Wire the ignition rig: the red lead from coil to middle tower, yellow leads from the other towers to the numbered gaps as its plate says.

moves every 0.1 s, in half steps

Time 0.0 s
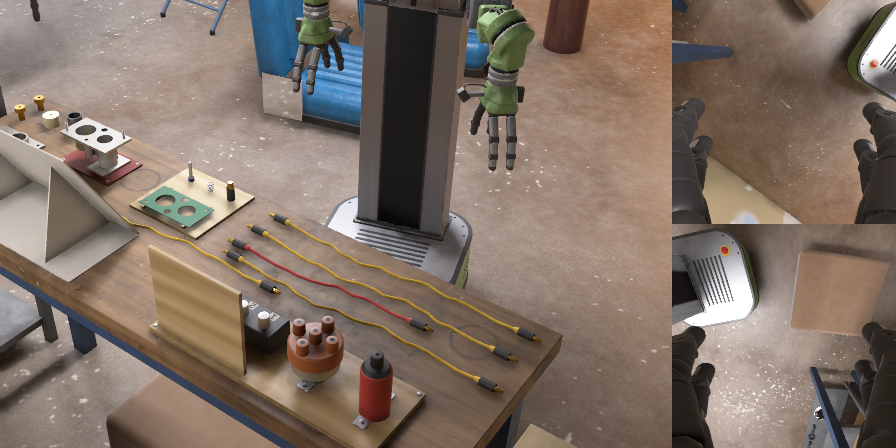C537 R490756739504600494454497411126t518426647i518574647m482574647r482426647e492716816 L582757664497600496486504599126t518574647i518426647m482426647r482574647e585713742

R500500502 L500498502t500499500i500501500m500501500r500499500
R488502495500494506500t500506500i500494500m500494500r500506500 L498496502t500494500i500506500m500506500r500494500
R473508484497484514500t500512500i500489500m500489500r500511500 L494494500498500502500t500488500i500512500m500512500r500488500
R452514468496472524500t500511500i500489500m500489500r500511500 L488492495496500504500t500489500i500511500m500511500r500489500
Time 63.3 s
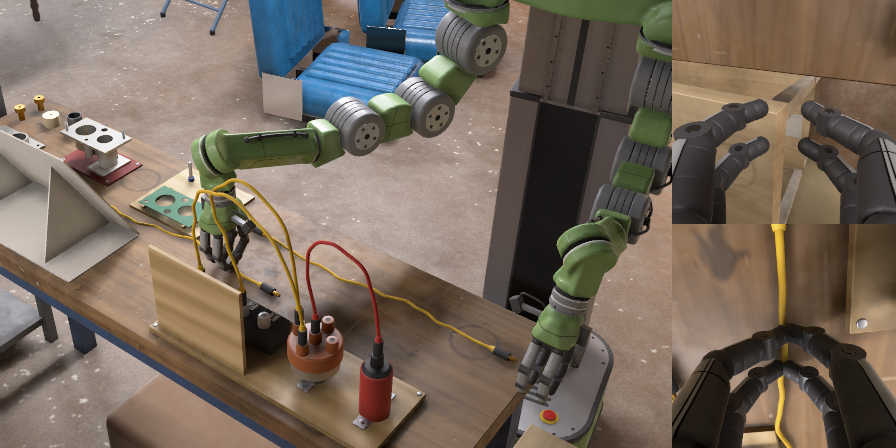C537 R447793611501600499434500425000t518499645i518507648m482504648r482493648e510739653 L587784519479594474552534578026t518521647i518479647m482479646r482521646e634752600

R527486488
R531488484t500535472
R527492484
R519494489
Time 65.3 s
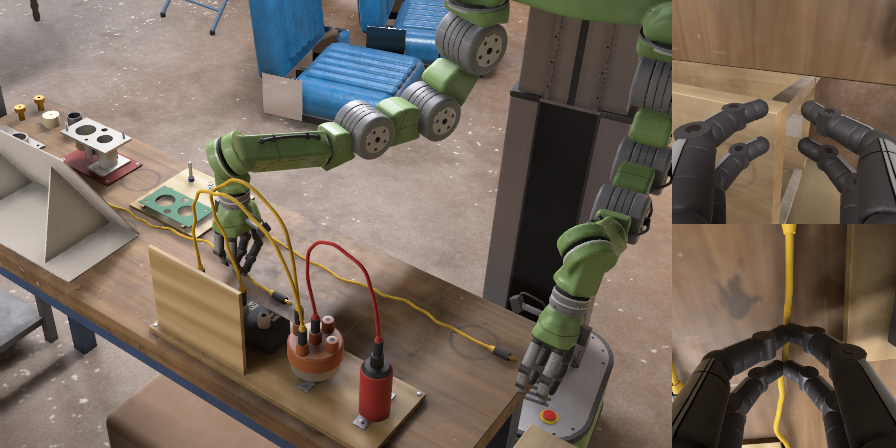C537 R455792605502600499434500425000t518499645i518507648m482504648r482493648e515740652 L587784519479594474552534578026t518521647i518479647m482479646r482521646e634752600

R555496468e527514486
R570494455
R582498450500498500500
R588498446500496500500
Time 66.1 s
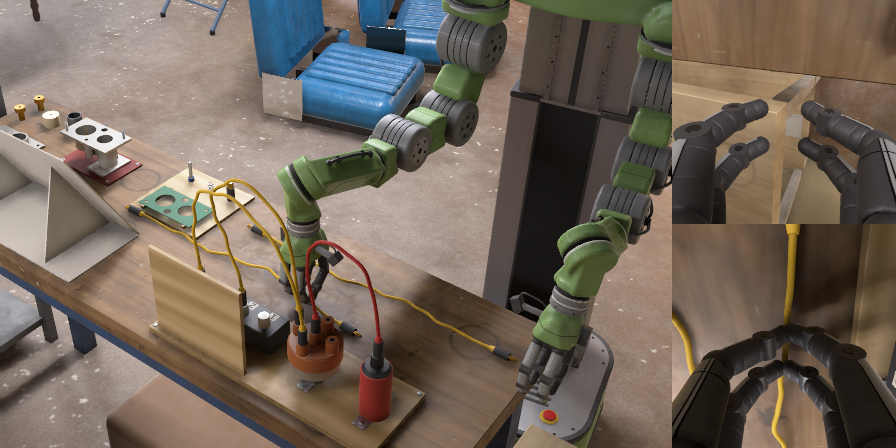C537 R487791585501600499437500422000t518499645i518507648m482504648r482493648e534743645 L587784519479594474552534578026t518521647i518479647m482479646r482521646e634752600

R590500449500496498500e538502477
R588500448500494500500e536502477
R588500446498494500500e536498475
R590500447498496500500e534494470
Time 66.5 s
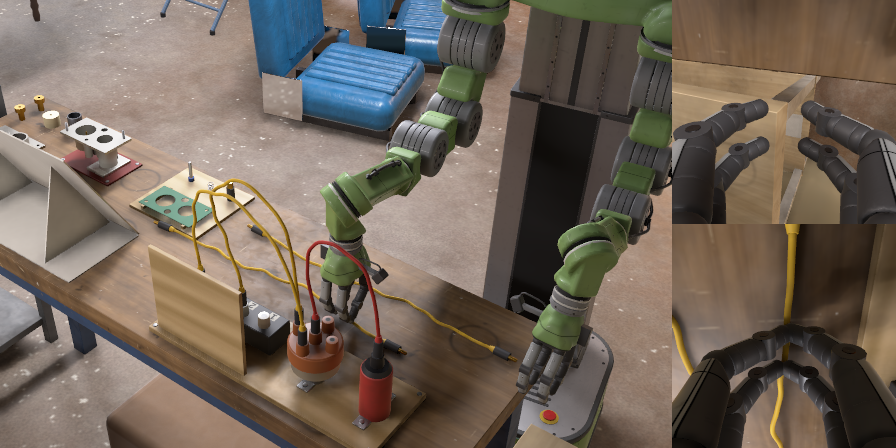C537 R509791571501600499440500420000t518499645i518507648m482504648r482493648e542743640 L587784519479594474552534578026t518521647i518479647m482479646r482521646e634752600

R590502449500496498500e534494470
R588502448500494498500e532492468
R580502452e531494466
R572502455498496500500
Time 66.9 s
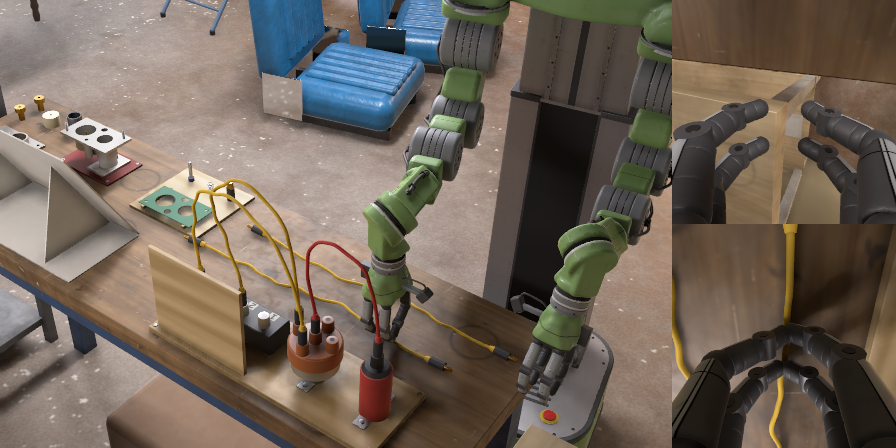C537 R525792561501600500443500418000t518499645i518507648m482504648r482493648e550742634 L587784519479594474552534578026t518521647i518479647m482479646r482521646e634753600

R557502464
R542500475
R529500484
R519500491
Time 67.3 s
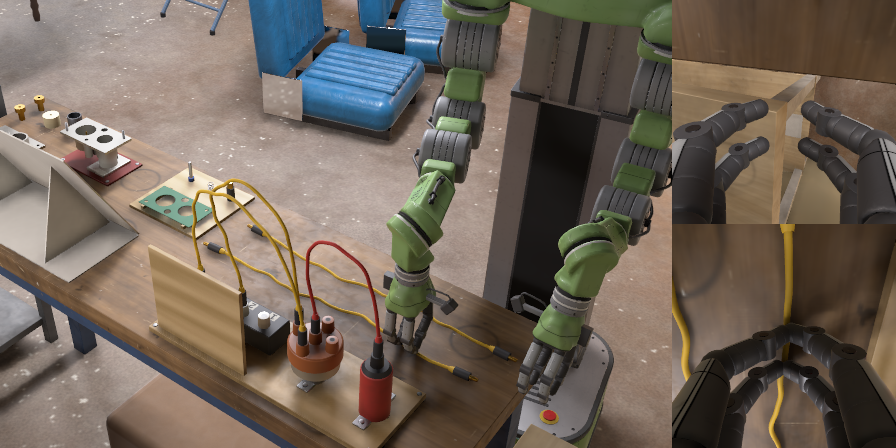C537 R535793554501600499444500417000t518499645i518507648m482504648r482493648e554741630 L587784519478594474552534578026t518521647i518479647m482479646r482521646e634753600

hold
hold
hold
hold
hold
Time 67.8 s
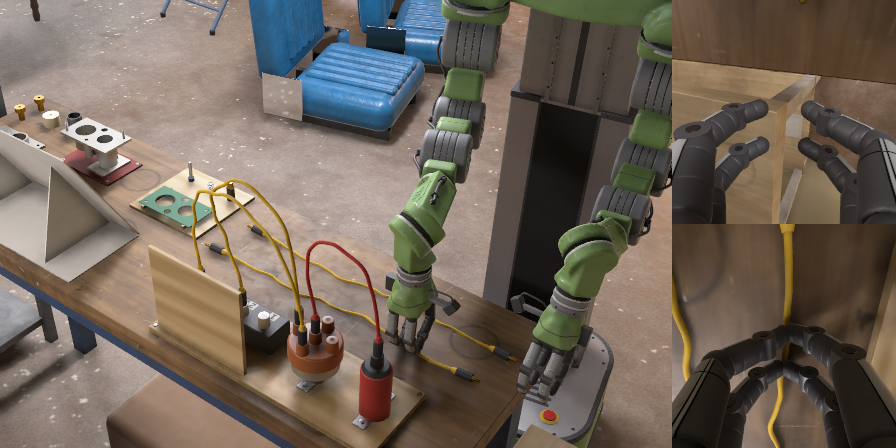C537 R536793554501600499444500417000t518499645i518507648m482504648r482493648e554740629 L587784519478594474552534578026t518521647i518479647m482479646r482521646e634753600

R498500504
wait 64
Ri500446447
Rt500527480i500453460m500456461r500546460
Rt500505494i500479485m500482486r500520485
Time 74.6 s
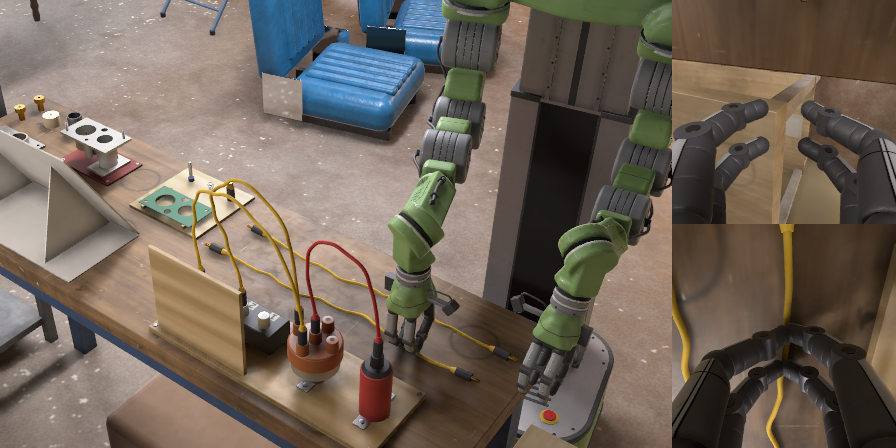C537 R536793554502600499444500417000t518499645i518507648m482504648r482493648e554741629 L587784519478594474552534578026t518521647i518479647m482479646r482521646e634753600

Rt500485501i500508497m500510498r500492497
Rt500482502i500515499m500517499r500485499
Ri500518500m500519500r500483500
Ri500511501m500511501r500489501
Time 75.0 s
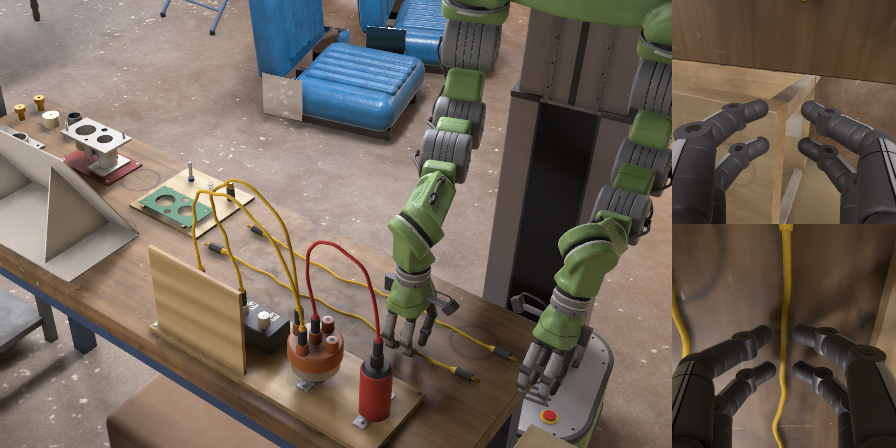C537 R536793554501600499444500417015t518483646i518515646m482515646r482485646e554741629 L587784519478594474552534578026t518521647i518479647m482479646r482521646e634753600

Ri500503500r500497500
Rm500499501
hold
Rm500499500
R500492502
R498484504 L500498504
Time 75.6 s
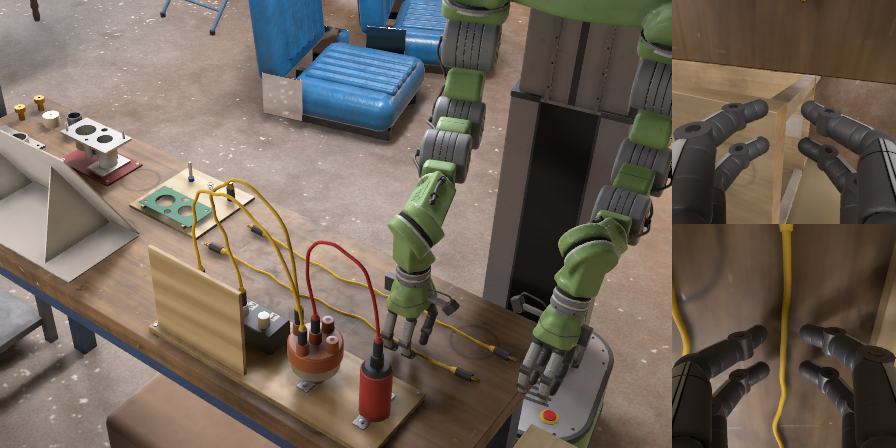C537 R536793554501600499444500417026t518479647i518521646m482521647r482478646e554740629 L587784519478594474552534578026t518521647i518479647m482479646r482521646e634753600

R481470519 L493498508502500498500
R455460537 L483498511508498495500
R428462555 L473498518511498493500
R404472571 L466496522509498493500
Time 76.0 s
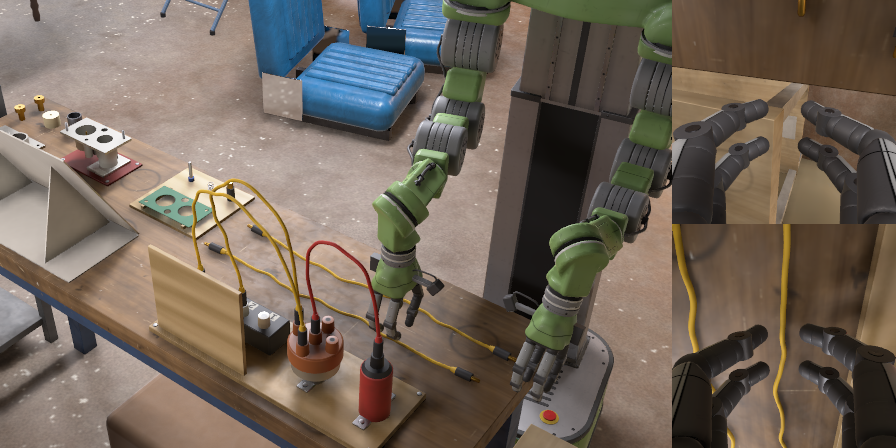C537 R526785561501600498444499417026t518479647i518521646m482521647r482478646e550738634 L584784521482596478553528580026t518521647i518479647m482479646r482521646e631750599

R396480578502502500500e457504539 L464496525509498493500
R394486578e455506537 L464496525508500495500
R394490578e453504533 L464498525506500494500
R396492578e454504531 L466500524506498496500
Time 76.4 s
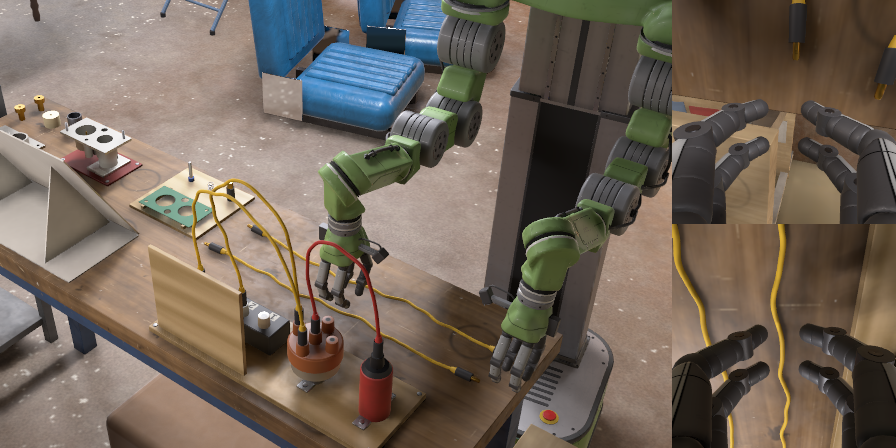C537 R503782578502600498443500418026t518479647i518521646m482521647r482478646e541739643 L576784526487598484553521582026t518521647i518479647m482479646r482521646e626745598

R396494578e452504528 L466498524506498496500
R396494578e450500526 L464498523506500496500
R396496578e448498524 L464498523506500496500
R398498579500502500500e448498524 L464498525506498496500
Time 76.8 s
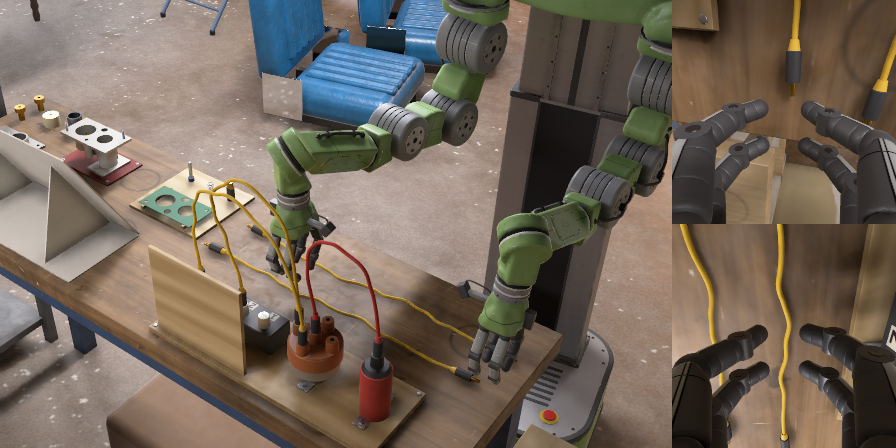C537 R480782595502600499443500418026t518479647i518521646m482521647r482478646e530739650 L568784531490599489553515583026t518521647i518479647m482479646r482521646e620741598

R398498579e444498524 L466498524506498494500
R398500577 L466498524506500494500
R404502573 L468496522506500496500
R415500566502502502500 L472498520508498497500
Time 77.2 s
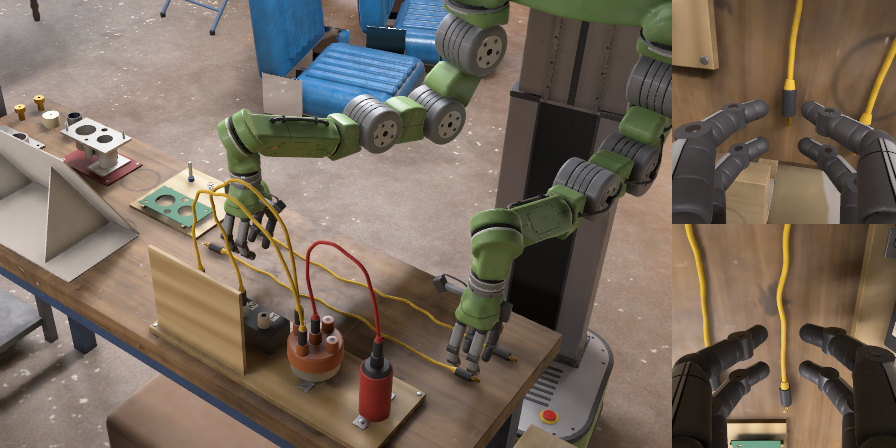C537 R457782611503600499442500418026t518479647i518521646m482521647r482478646e517738655 L560784536494600493553509584026t518521647i518479647m482479646r482521646e614736598

R432502553 L479498516508498497500
R449502540 L483498513506500496500
R466502528 L491498509506500496500
R481500517 L498498506506498496500
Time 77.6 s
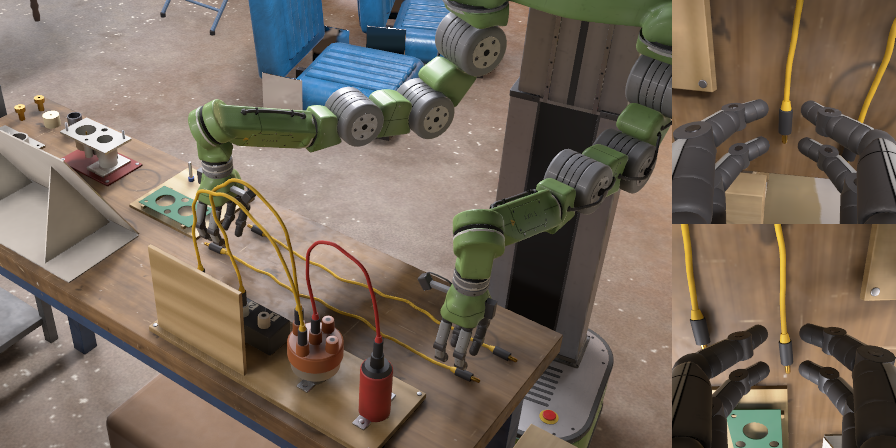C537 R444783620502600499442501419026t518479647i518521646m482521647r482478646e510736658 L556784539497600499552502585026t518521647i518479647m482479646r482521646e610731596

R493500508
hold
L504498502
L502498502500500500500
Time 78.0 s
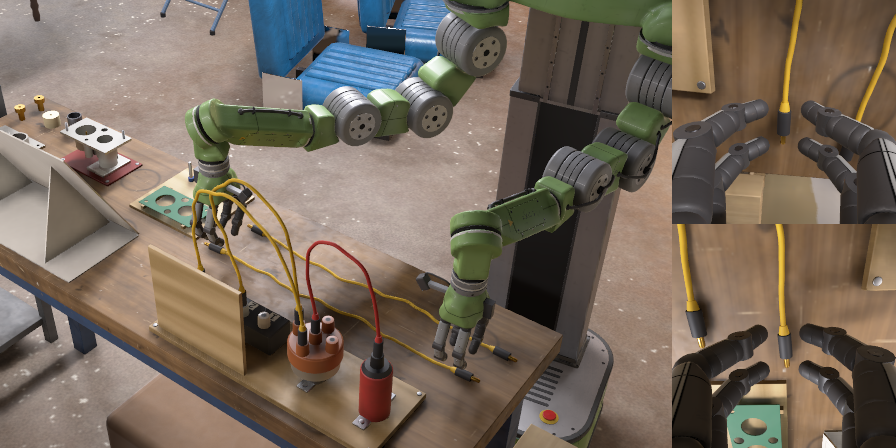C537 R443784621502600499442501419026t518479647i518521646m482521647r482478646e509736658 L555784539498600500552501586026t518521647i518479647m482479646r482521646e610730596

hold
hold
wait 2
R506498500
R508496501
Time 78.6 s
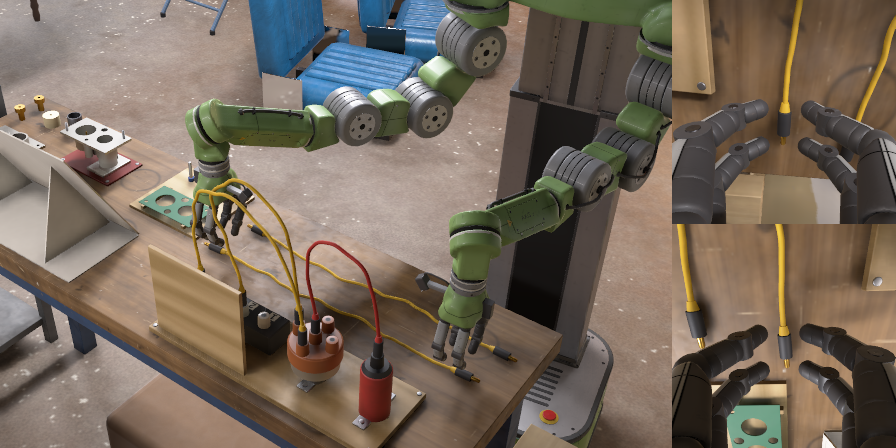C537 R443784621502600499442501419026t518479647i518521646m482521647r482478646e509736658 L555784539498600500552500586026t518521647i518479647m482479646r482521646e609730595

R506496500
hold
Re498510498
hold
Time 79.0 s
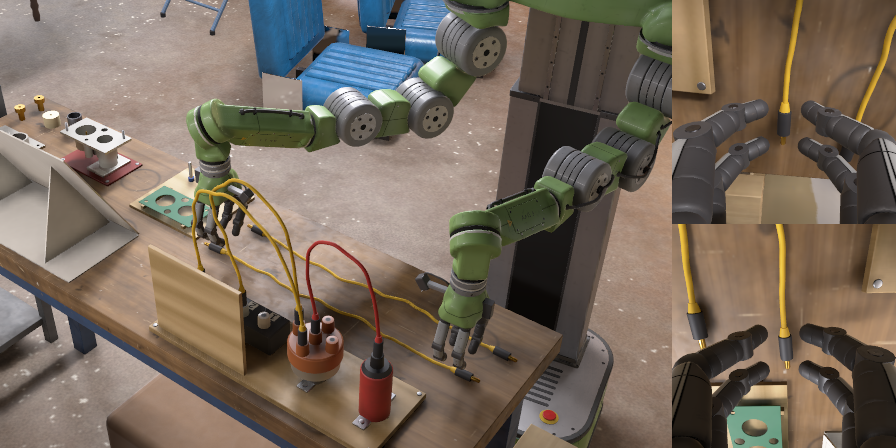C537 R444784621502600499442501419026t518479647i518521646m482521647r482478646e509736658 L555784539498600500552500586026t518521647i518479647m482479646r482521646e609730595

R502504500t500502500i500498500m500498500r500503500 L504504502500502500500t500499500i500501500m500501500r500499500
R502524502498492502500t500505499i500495499m500494499r500506499 L506524500t500492498i500511497m500510497r500489497
R500538502498488502500t500501500i500501500m500499500r500500501 L506540500502504500500t500499500i500501500m500501500r500499500
R500540502500492500500i500500501r500500501 L504540502t500492497i500512496m500512496r500488496
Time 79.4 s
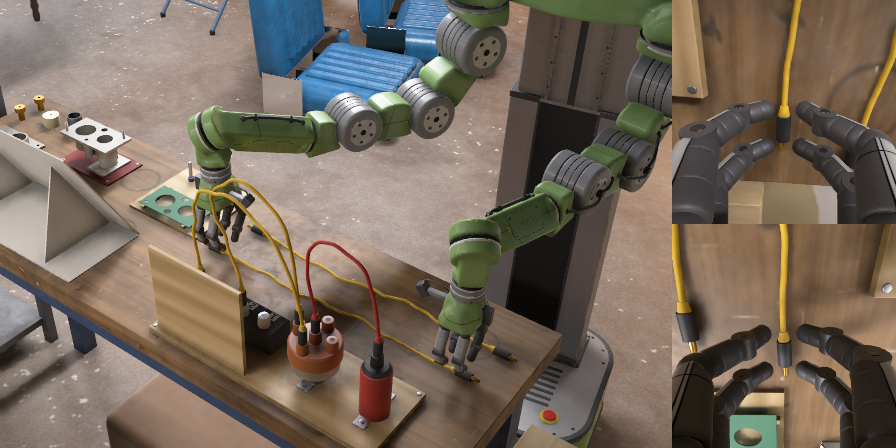C537 R443788621501600499445500416020t518482646i518518646m482518646r482482646e509740659 L556789539499600501553500585016t518517646i518484645m482484645r482516645e609732595

R502530500t500503500i500498501m500497500r500502500 L502530500t500499501i500500502m500500502r500500502
R504520502t500505500i500496500m500496500r500506500 L504522502t500498501i500502501m500501501r500498501
R504512502t500505500i500495500m500496500 L504512502t500499502i500501502m500500502r500499502
R504504502t500505500i500495500m500496500r500505500 L504506502t500496501i500504501m500498501r500502501
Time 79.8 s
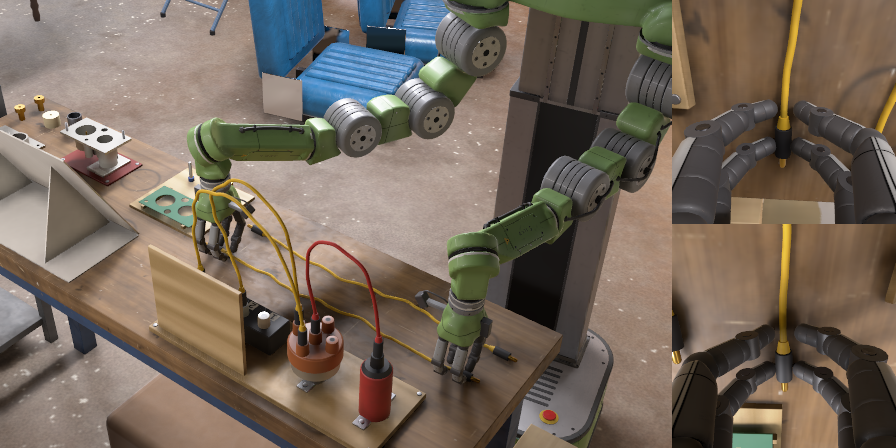C537 R443794621502600499446500416015t518485647i518517647m482516646r482484647e509743659 L556794539499600501554499584013t518515646i518486646m482486646r482514646e610735595

R504500500t500505500i500495500m500496500r500501500 Lt500495500i500504500r500502500
Rt500505500i500495500m500501500 L504504502t500494500i500505500
Rt500505500i500495500m500501500 Lt500494500i500506500
Rt500505500i500495500 Lt500494500
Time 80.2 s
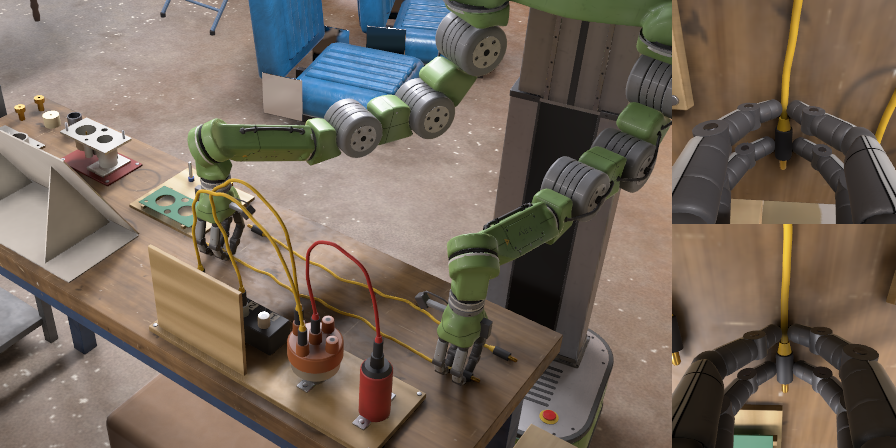C537 R443794621501600499446500416003t518492647i518511647m482516647r482485647e510743659 L556794539499600501554500584003t518509648i518490647m482485647r482516646e610735595

Rt500506500i500494500 Lt500495499i500504499
Rt500507499i500493499 L502500502t500484492i500522489m500520492r500480492
Rt500505498i500494498m500497499r500504499 Lt500470480i500541470m500540475r500461476
Rt500521488i500471483m500473487r500527486 Lt500459467i500553450m500551457r500450458
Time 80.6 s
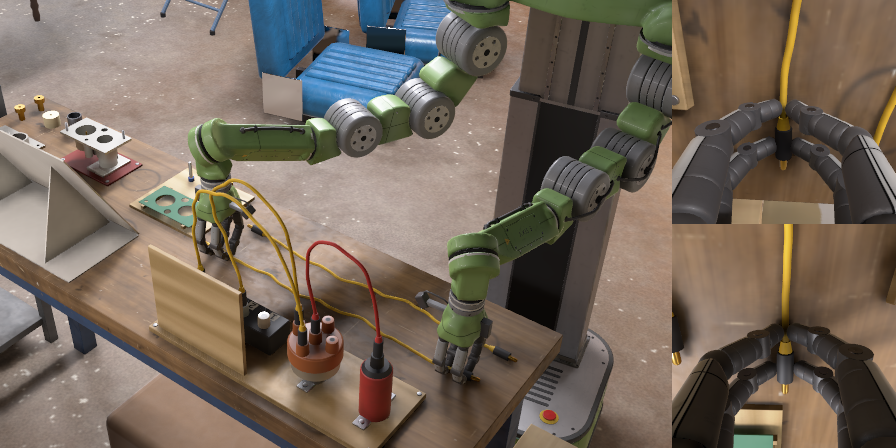C537 R443794621501600499446500416002t518493649i518510648m482516647r482485647e510743659 L556794539498600501554500584002t518508648i518490648m482487646r482513646e609735595

Rt500534476i500454464m500456470r500544469 Lt500460468m500549458r500451459
Rt500541467i500447450m500449457r500550457 Li500552451m500549459
Rm500449458r500549458 Lt500461469
Rr500548459
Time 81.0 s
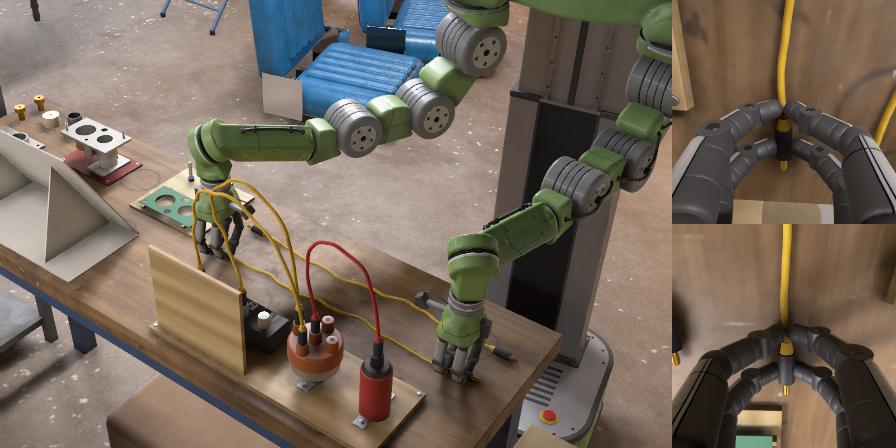C537 R443794621501600499446500416000t518494647i518510648m482514646r482490645e510743659 L556794539499600501554500584000t518507647i518491647m482488645r482512645e609735595

R504492502498500500500 L504492502
R504472502496502500500 L504472502498496504500
R502446500488508497500 L502448500495490514500
R504422496471516490500 L500426502492478529500
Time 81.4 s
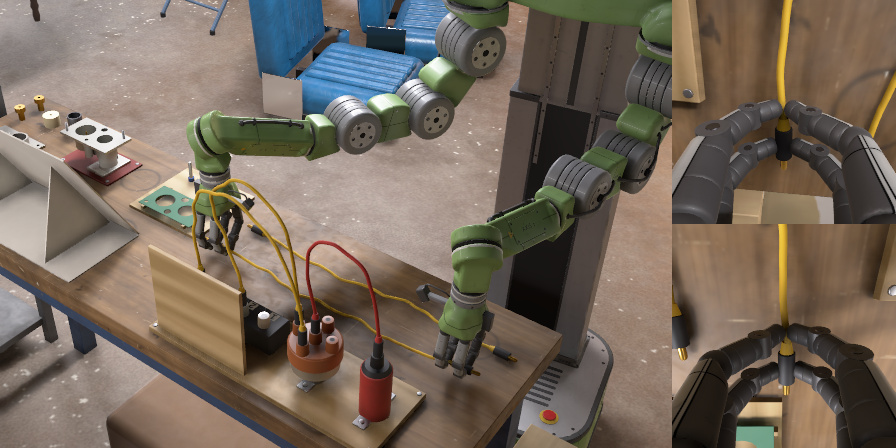C537 R443789621502600495444497417000t518494647i518510648m482514646r482490645e509740660 L555789539494600499551503586000t518507647i518491647m482488645r482512645e611735597

R505412492455524483500e483462537 L496414502489468545500e548530528
R505414490447530480500e489472545 L490414503488462555500e551544536
R505420484446532478500 L484422503486460555500
R506430478447530480500 L480430498486462553500
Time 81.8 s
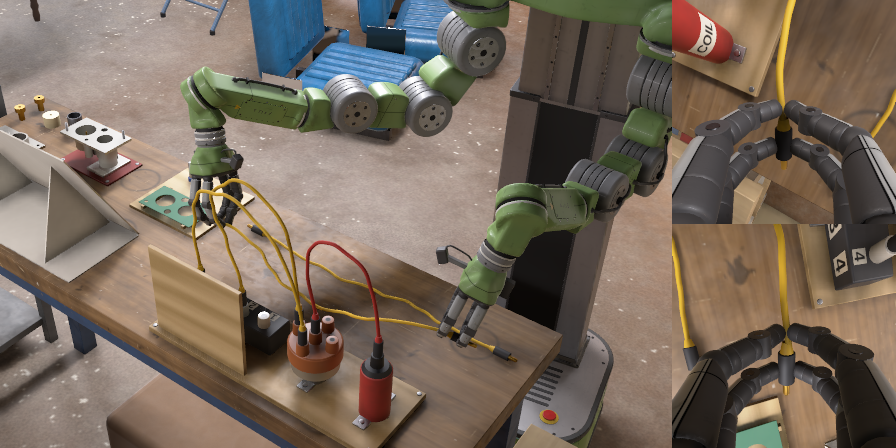C537 R444771617511590458427478435000t518494647i518510648m482514646r482490645e508734669 L552770539460590483520526594000t518507647i518491647m482488645r482512645e623743605

R506440474453526482500 L476442498488468547500
R508448473463520485500 L474450498491474537500
R508458475473514490500 L476458498494480528500
R505470480480510495500 L482472499495488518500
